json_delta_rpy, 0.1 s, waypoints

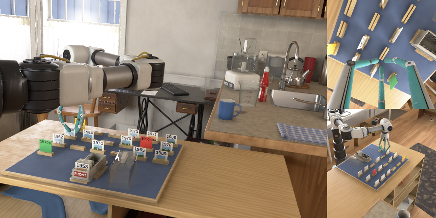R 490 -451 93, 0 1 -100, -70 71 1, 21, tips 0 -17 199, 14 8 200, -14 8 200. Base. Camera -772 -22 561, 80 -54 -27, -54 -84 8

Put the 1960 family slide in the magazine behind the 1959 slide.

{"arm": {"position": {"x": 68.3, "y": -11.8, "z": -0.2}, "rotation": {"roll": 0.4, "pitch": -1.5, "yaw": -0.9}, "grip": 0.11, "index": {"index_x": -0.7, "index_y": 0.1, "index_z": -0.9}, "middle": {"middle_x": -0.3, "middle_y": 0.1, "middle_z": 0.1}}}
